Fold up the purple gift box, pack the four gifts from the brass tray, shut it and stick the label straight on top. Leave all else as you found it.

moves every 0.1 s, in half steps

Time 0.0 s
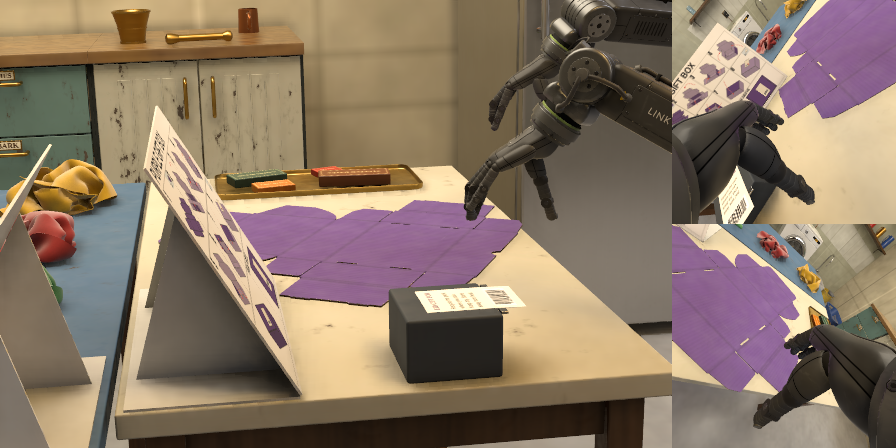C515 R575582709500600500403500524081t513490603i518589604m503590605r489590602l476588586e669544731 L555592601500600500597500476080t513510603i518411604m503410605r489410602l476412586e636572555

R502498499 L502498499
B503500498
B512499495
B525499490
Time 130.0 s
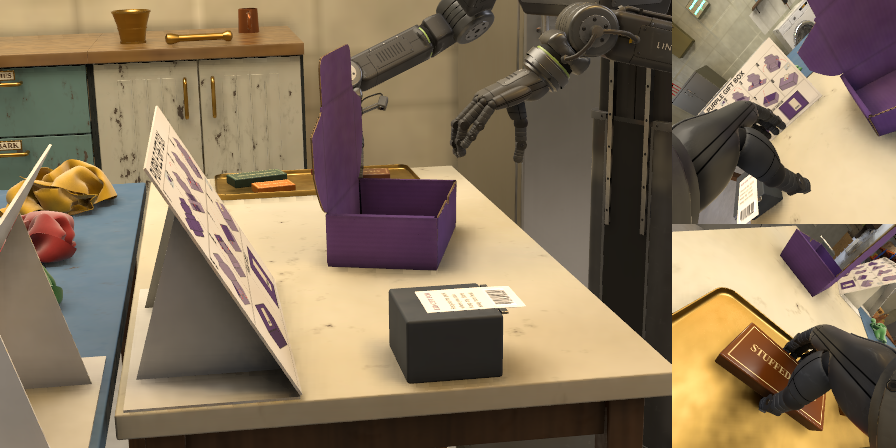C515 R505620790500600500505500400057t513503605i518572606m503572605r490570602l476575592e563547837 L549575617483599498598517511070t512502604i517419605m503419606r490419602l477419589e652548631

Rt500503500i500496500m500495500r500500501
Rt500498500i500496500m500495500r500501500
Ri500495500m500498500
Rt500502500i500499500l500499500
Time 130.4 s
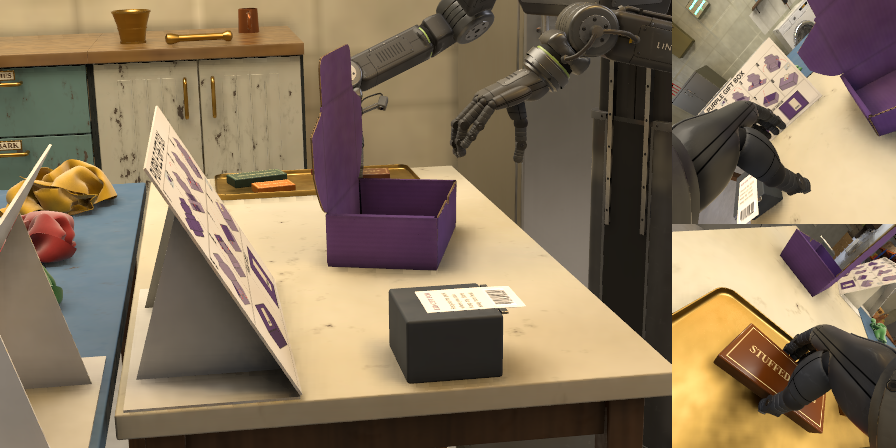C515 R505620790500600500505500400055t513501605i518569606m503569606r490570602l476575591e563547837 L549575617483599498598517511070t512502604i517419605m503419606r490419602l477419589e652548631

Rt500513500i500497500m500498500r500499500
Rt501522499i500493499m500495499r500497500l500498500
Rt501523498i500491499
Ri500489499m500492498r500497500l500498500
Rl500498500
hold
Rr500497500l500498500
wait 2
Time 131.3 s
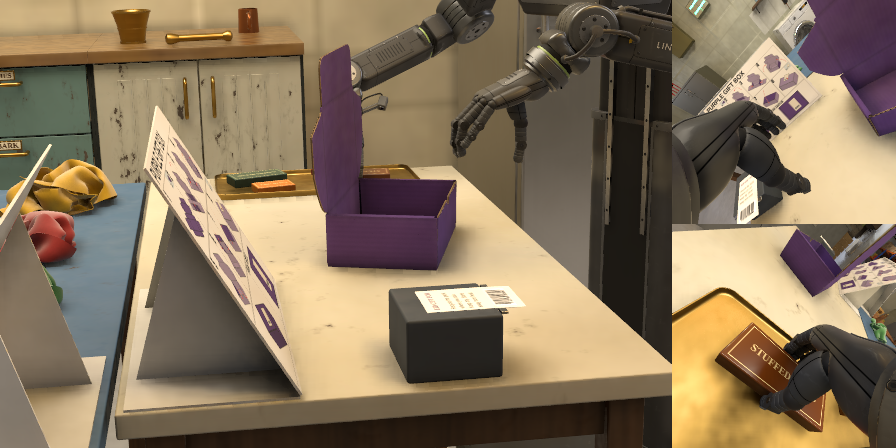C515 R505620790500600500505500400051t513505605i518569606m503569605r489569602l477570592e563547837 L549575617483599498598517511070t512502604i517419605m503419606r490419602l477419589e652548631

R500478500l500498500
R502456499
R504426495
R510410485
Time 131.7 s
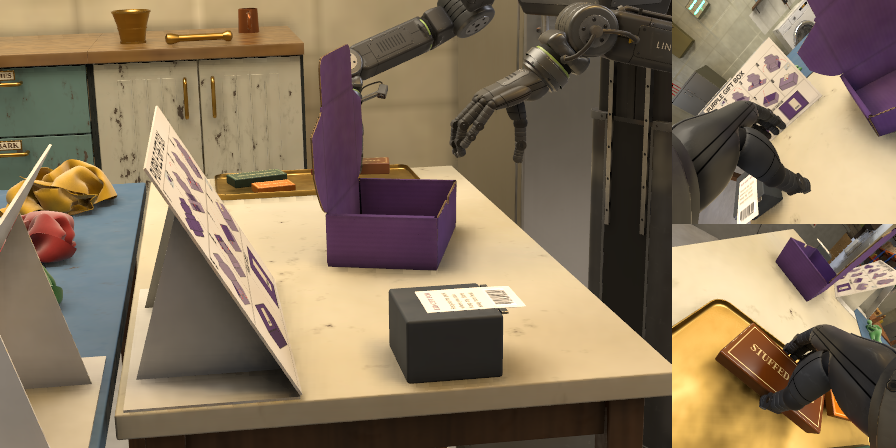C515 R505612790500600500505500400051t513505605i518569606m503568605r489568602l477568592e564544839 L549575617483599498598517511070t512502604i517419605m503419606r490419602l477419589e652548631

R522410457500502500500t499521498l500498500
R537420424
R545430402500504500500
R550434393498504501500
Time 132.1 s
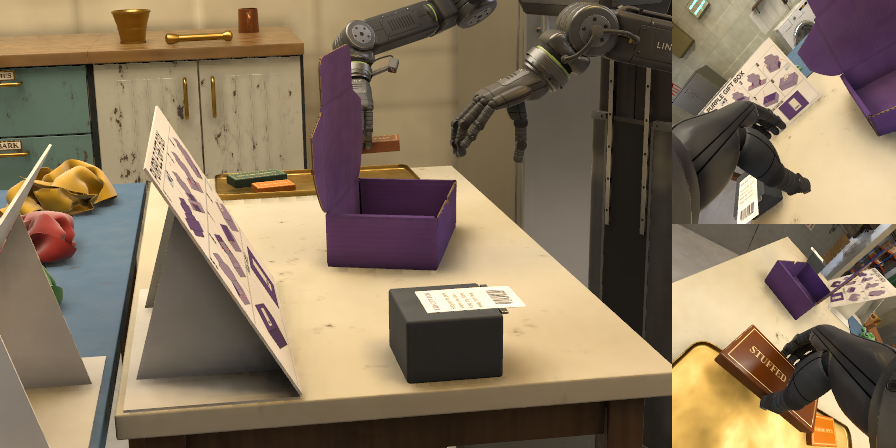C515 R510599777500600501503501400051t513505605i518569606m503568605r489568602l477567592e566540842 L549575617483599498598517511070t512502604i517419605m503419606r490419602l477419589e652548631

R551444387498506501500l500498500
R554456384497506499500
R557474380497506499500
R557486377497506499500
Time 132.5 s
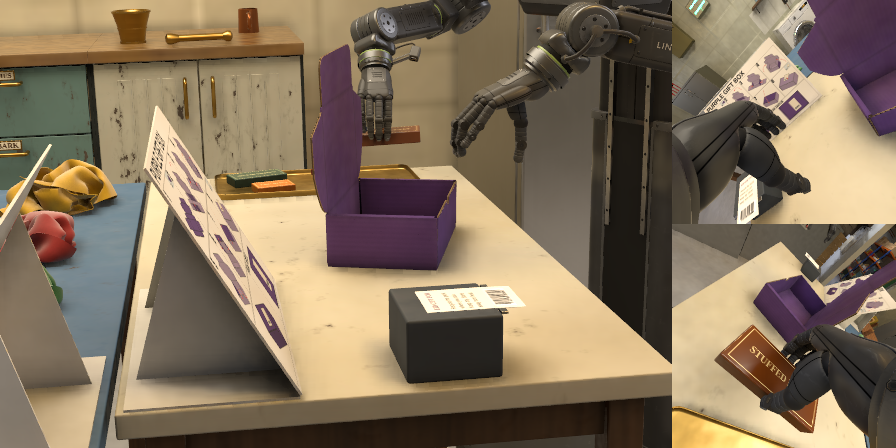C515 R519593758500600501500501400051t513505605i518569606m503568605r489568602l477565592e562542840 L549575617483599498598517511070t512502604i517419605m503419606r490419602l477419589e652548631

R557494375497506499500
R558496374497506499500
R556498374498506501500e479586412
R551498374498506501500e463574409
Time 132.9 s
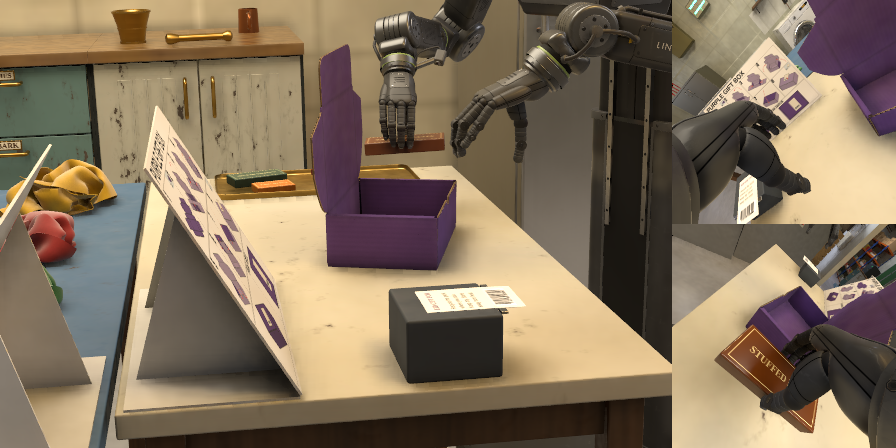C515 R529593736500600501496501400051t513505605i518569606m503568605r489568602l477565592e558555829 L549575617483599498598517511070t512502604i517419605m503419606r490419602l477419589e652548631

R526500378498508501500e448560405
R500502385498510501500e434544404
R482506388497510499500e431534403
R474508390497510499500e438528399
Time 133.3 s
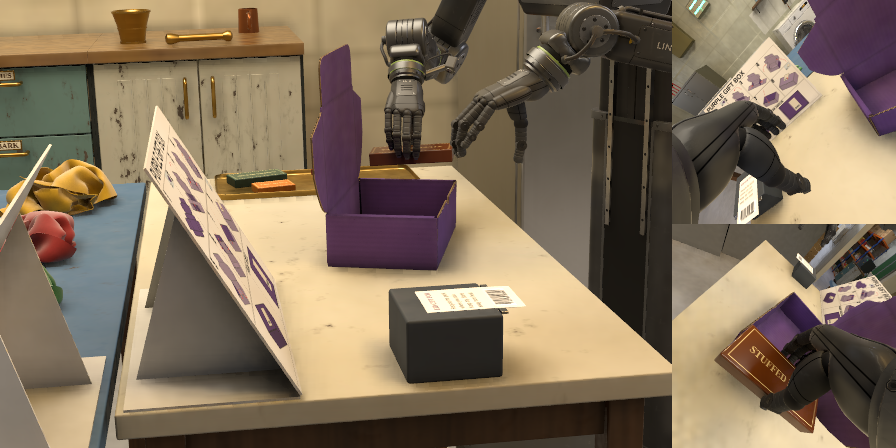C515 R529593716500600501490501401051t513505605i518569606m503568605r489568602l477565592e548564812 L549575617483599498598517511070t512502604i517419605m503419606r490419602l477419589e652548631

R472508391498512501500e451528395
R472506391498512501500e451518395
R472506391498512501500e461514392
R472506395498512501500e473512397
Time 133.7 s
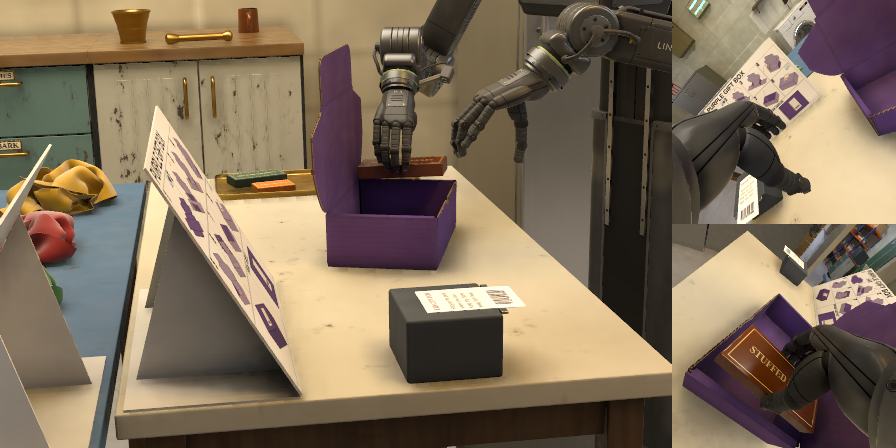C515 R524595698500600501483501402051t513505605i518569606m503568605r489568602l477565592e539568794 L550575617483599498598517511070t512502604i517419605m503419606r490419602l477419589e652548631

R482504426
R491500462
hold
hold
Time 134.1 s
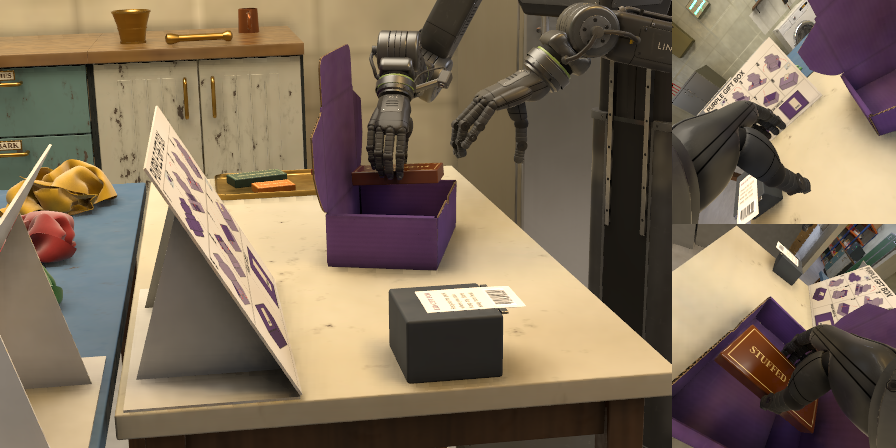C515 R522595690500600500480500402051t513505605i518569606m503568605r489568602l477565592e538569785 L550575617483599498598517511070t512502604i517419605m503419606r490419602l477419589e652548631

hold
R500500500
R500516500
R501546502
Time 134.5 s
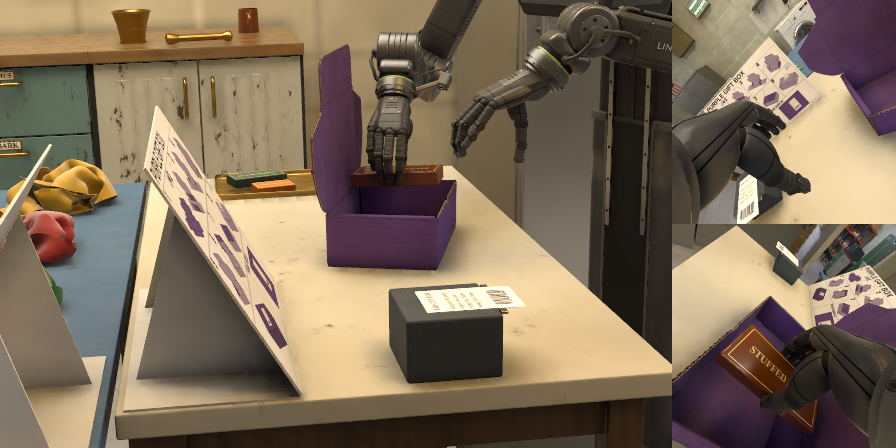C515 R522596690500600500480500402051t513505605i518569606m503568605r489568602l477565592e538569785 L550575617483599498598517511070t512502604i517419605m503419606r490419602l477419589e652549631

R503574505500502500500
R503588505
R502588504
R501584502
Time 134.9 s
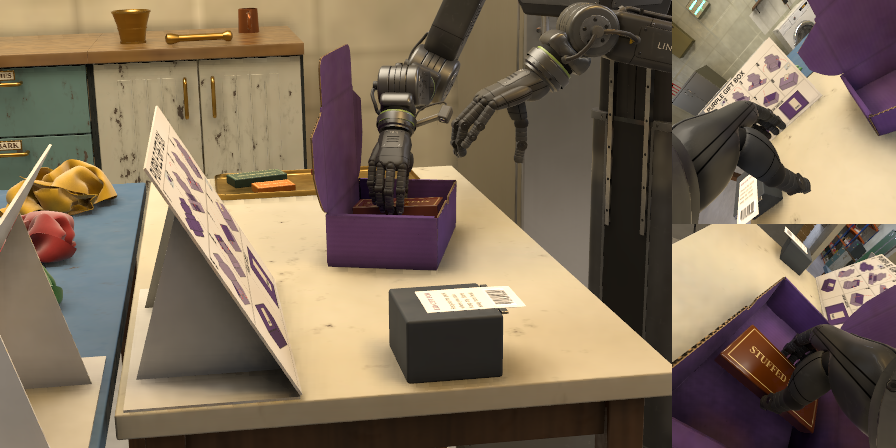C515 R522611690500600500479500402051t513505605i518569606m503568605r489568602l477565592e542571786 L550575617483599498598517511070t512502604i517419605m503419606r490419602l477419589e652549631

R501572502t500511500i499494500m500496500r500499500
R502554504t501500500i500499500m500499500r500499500
R502532504t500499500i500501500m500501500r500501500l500501500
R502516504t500499500i500502500m500502500r500502500l500502500
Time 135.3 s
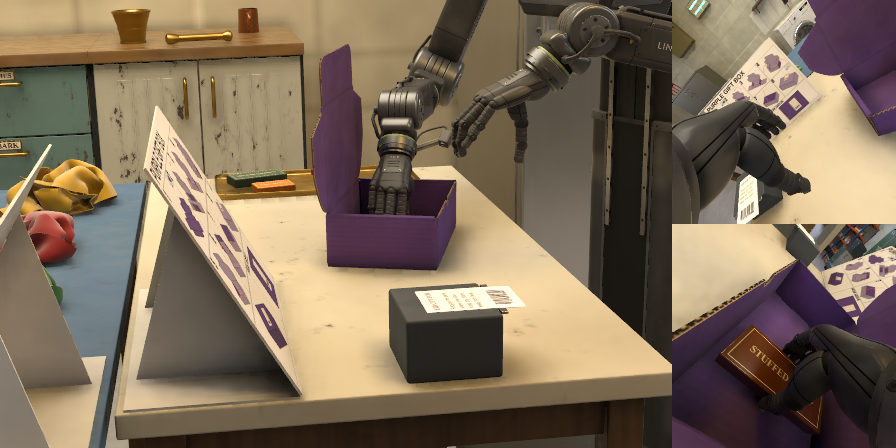C515 R522620690500600500479500402054t513503605i518570606m503570605r489569602l477566591e544572785 L550575617483599498598517511070t512502604i517419605m503419606r490419602l477419589e652548631

Rt500499500i500502500m500503500r500503500l500503500
Rt500498500i500503500m500503500r500504500l500502500
Rt500494500i500508500m500509500r500510500l500510499
Rt500495500m500511500l500511498
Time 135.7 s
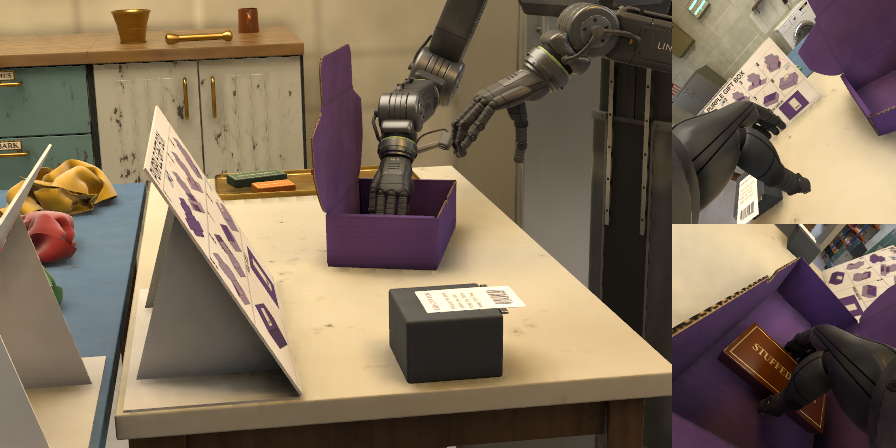C515 R523621691500600500479500402064t513499605i518576606m503575605r489576602l477574591e544572786 L550575617483599498598517511070t512502604i517419605m503419606r490419602l477419589e652549631

Rt500498500m501511500l501508499
Rt500501500m501508500
hold
Rl499502499
Rm500500499
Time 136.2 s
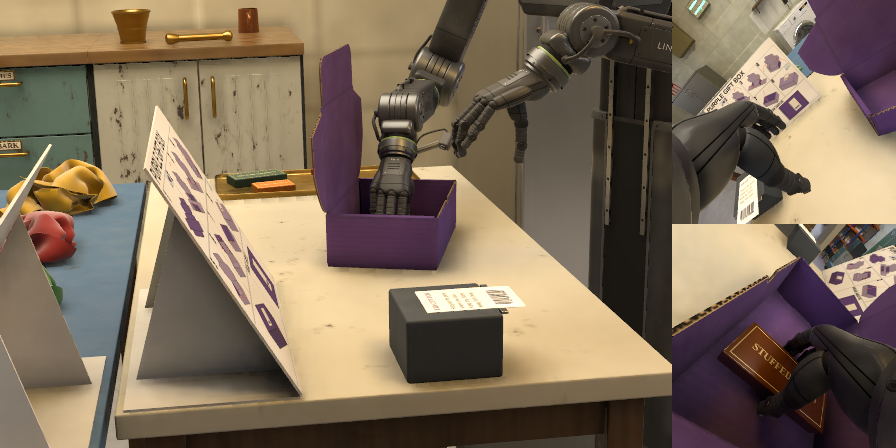C515 R522621691500600500479500402070t513499605i518579606m504584605r489580602l477579590e544572786 L550575617483599498598517511070t512502604i517419605m503419606r490419602l477419589e652549631

R498500501
Rm500497500
Rm500497501
Rm500497501
Rm499497501
Rm499497500
